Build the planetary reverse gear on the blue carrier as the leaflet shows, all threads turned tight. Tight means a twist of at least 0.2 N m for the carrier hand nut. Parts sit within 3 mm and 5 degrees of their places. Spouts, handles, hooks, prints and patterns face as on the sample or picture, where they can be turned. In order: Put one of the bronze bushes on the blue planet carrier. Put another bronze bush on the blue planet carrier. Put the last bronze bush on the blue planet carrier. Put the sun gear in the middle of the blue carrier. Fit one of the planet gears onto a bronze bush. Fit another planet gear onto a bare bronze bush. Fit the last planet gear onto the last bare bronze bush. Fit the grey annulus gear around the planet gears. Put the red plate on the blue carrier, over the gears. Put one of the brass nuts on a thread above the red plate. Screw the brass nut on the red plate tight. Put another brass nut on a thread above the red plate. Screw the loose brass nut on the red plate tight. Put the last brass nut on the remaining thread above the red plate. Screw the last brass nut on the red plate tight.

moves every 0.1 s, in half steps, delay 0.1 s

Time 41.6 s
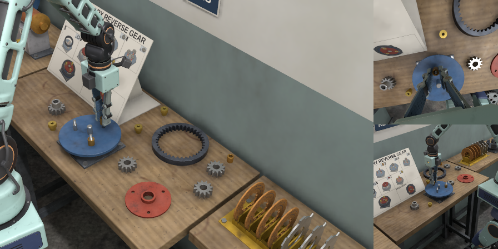C540 R452713508500600500575500434019e428581451

R500510500
R500510500
R500510500e495504506
R500508500e495502506
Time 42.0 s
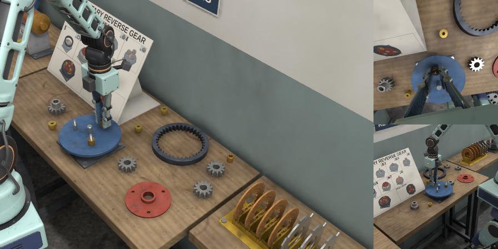C540 R452716508500600500575500434019e428582452

R500506500e498502503
hold
hold
hold
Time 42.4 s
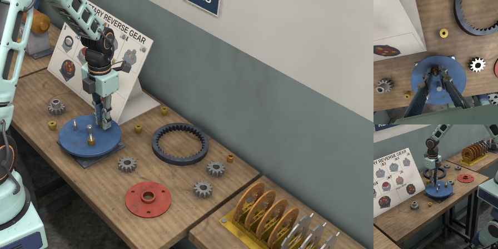C540 R452716508500600500575500434019e428583453

R500502500500500500515
hold
hold
hold
